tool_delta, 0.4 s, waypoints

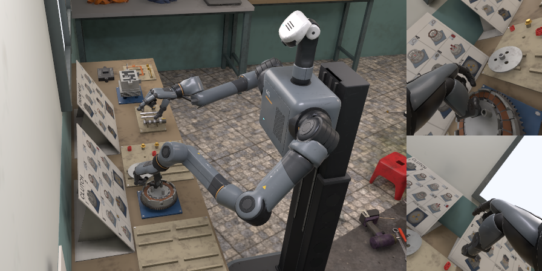R -190 954 1598, -60 75 -28, -69 -66 -30, 53, tips 16 1 123, 28 96 125, 6 44 75, -13 40 66. L -172 1097 1302, -5 100 -1, 95 4 -30, 13, tips 17 -26 108, 26 -67 110, 6 -44 75, -13 -40 67. Base. Camera 1154, 2 55 83, 100 -4 0

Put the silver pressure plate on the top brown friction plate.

R500500500500500500518t500486499i501509499m500500500r500500500 Lt500500500i500500500m500500500r500500499
